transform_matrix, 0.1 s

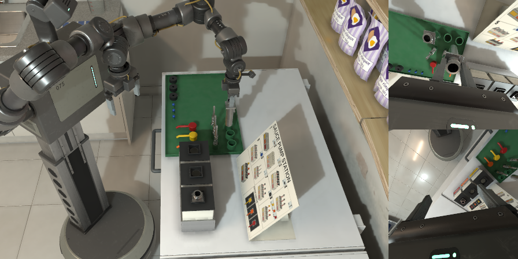R 313 49 542, 0 0 -100, 0 100 0, 110. L 481 504 286, 1 1 -100, 62 -79 0, 33. Base. Camera 1050 -587 1434, -39 55 -74, 82 58 0
right matrix: -1.000 -0.001 0.000 0.313 -0.001 1.000 -0.001 0.049 0.000 -0.001 -1.000 0.542; gripper: 0.110
left matrix: 0.787 0.617 0.006 0.481 0.617 -0.787 0.006 0.504 0.008 -0.002 -1.000 0.286; gripper: 0.033
base: 0.000 0.000 0.000

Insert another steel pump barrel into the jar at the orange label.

right matrix: -1.000 -0.001 0.000 0.313 -0.001 1.000 0.000 0.048 0.000 0.000 -1.000 0.542
left matrix: 0.787 0.617 0.002 0.488 0.617 -0.787 0.005 0.467 0.005 -0.003 -1.000 0.327; gripper: 0.028
base: 0.000 0.000 0.001
